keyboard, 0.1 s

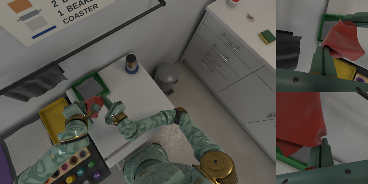R -169 706 192, -64 11 76, 51 -67 53, 2. L -231 596 132, -23 73 64, 43 67 -61, 2. Base. Camera 1795, 0 95 31, 100 0 0

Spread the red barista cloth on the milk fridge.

R> d4 r6 w1 i1 q1 l3 x1 L> f1 z2
